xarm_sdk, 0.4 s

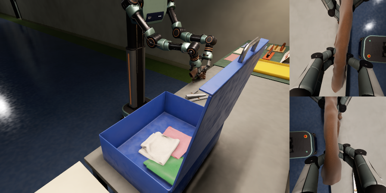R 604 -58 901, 7 38 -92, 100 -2 7, 0, tips 0 -9 143, 12 2 144, -12 2 144. L 603 48 902, 7 -39 -92, -100 -2 -7, 0, tips 0 12 143, 12 0 145, -12 1 144. Base. Camera 1109 -1222 1458, -56 63 -54, 74 67 0
right.set_servo_cartesian([603.6, -58.1, 901.0, 175.9, -22.7, 90.2])
right.set_gripper_position(0)
right.move_thumb(0.0, -8.9, 143.0)
right.move_index(11.5, 2.1, 144.0)
right.move_middle(-11.5, 1.6, 144.1)
left.set_servo_cartesian([603.5, 47.6, 902.3, -175.7, -23.1, -90.3])
left.set_gripper_position(0)
left.move_thumb(0.0, 12.4, 142.5)
left.move_index(11.5, 0.3, 144.9)
left.move_middle(-11.5, 1.4, 143.9)
base.move(0.0, 0.0, 0.0)

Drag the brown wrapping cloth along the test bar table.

right.set_servo_cartesian([590.7, -58.4, 898.5, 177.5, -22.5, 89.6])
right.move_thumb(0.0, 10.0, 132.6)
right.move_index(11.5, -11.7, 136.3)
right.move_middle(-11.5, -13.2, 136.9)
left.set_servo_cartesian([590.6, 47.6, 901.8, -177.2, -23.3, -89.8])
left.move_thumb(0.0, -6.0, 133.5)
left.move_index(11.5, 16.7, 135.6)
left.move_middle(-11.5, 16.3, 135.7)
base.move(-0.2, -0.2, 0.0)
